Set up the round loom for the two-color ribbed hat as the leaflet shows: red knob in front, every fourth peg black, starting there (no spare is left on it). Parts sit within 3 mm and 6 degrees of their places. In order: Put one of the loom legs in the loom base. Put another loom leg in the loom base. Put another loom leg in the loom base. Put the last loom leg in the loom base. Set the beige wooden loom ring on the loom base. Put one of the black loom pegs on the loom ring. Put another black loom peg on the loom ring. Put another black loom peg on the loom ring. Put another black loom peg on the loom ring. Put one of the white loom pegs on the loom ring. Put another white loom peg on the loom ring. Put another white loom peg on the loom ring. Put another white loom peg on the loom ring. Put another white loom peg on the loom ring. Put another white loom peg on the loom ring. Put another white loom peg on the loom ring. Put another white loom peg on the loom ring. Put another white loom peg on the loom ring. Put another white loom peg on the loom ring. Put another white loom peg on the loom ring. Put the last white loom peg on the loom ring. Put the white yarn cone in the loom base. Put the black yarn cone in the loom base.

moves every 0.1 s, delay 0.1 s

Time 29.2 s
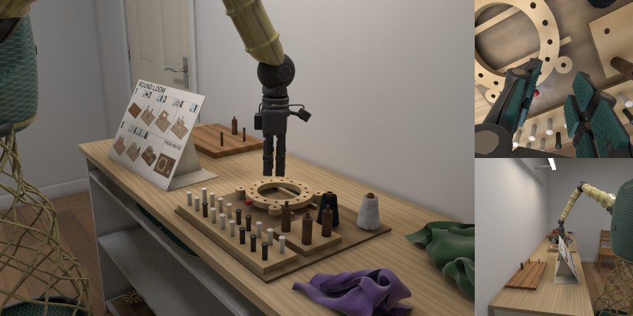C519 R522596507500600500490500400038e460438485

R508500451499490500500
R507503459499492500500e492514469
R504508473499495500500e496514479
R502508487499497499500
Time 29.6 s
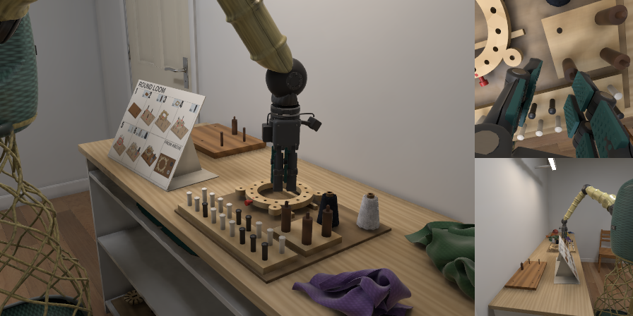C519 R526596485500600500505500400038e455443467

hold
R499499501
hold
hold
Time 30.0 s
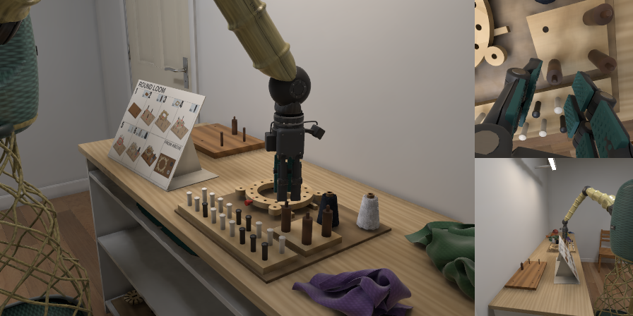C519 R527599481500600500507500400038e454445465

hold
hold
R497498504
R497498505
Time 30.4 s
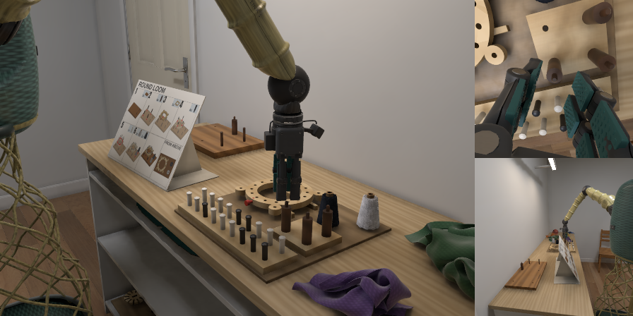C519 R527599481500600500507500400038e454443466

R497498504
hold
hold
hold
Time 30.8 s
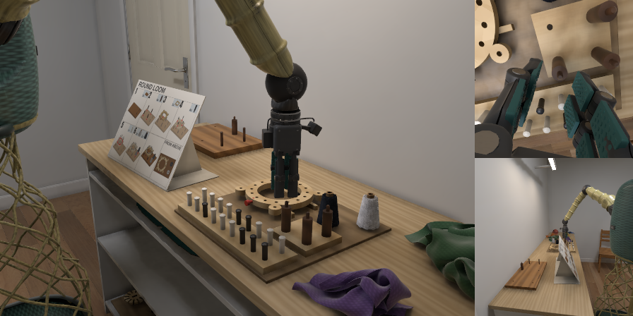C519 R525598483501600499507499400038e454442467

R504510496
R506519492
R505527493
R503530496
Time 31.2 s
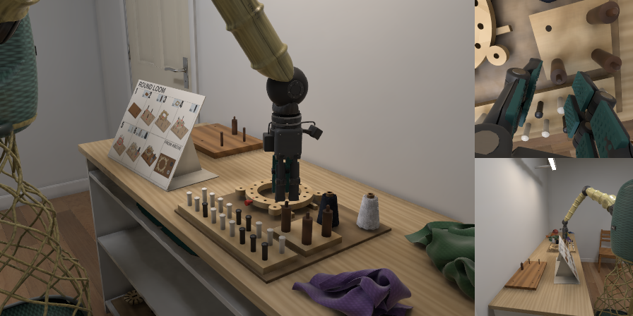C519 R526601482501600499507499400038e456448465

R500527498
R499519501500500500500
R498508502
hold
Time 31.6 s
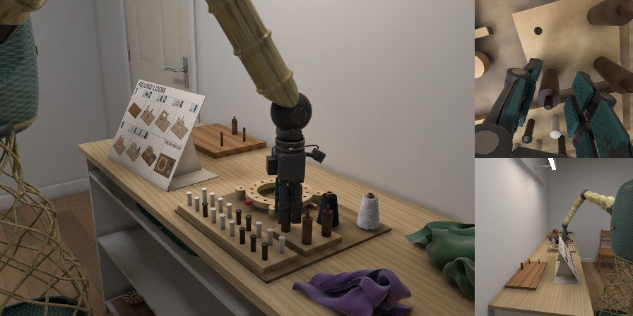C519 R528613480499600500507500400038e460456466

hold
R496496505
hold
R497498504500500500471
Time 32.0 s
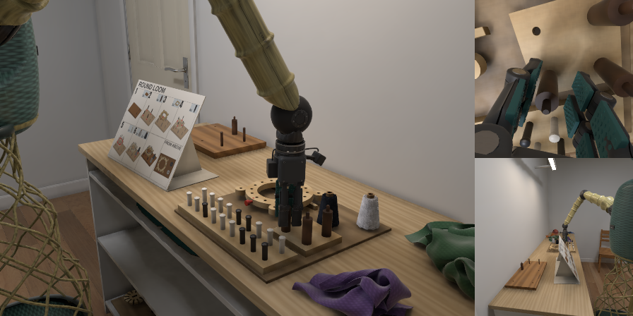C519 R528614480500600500507500400038e461453468

R498498503
hold
hold
hold
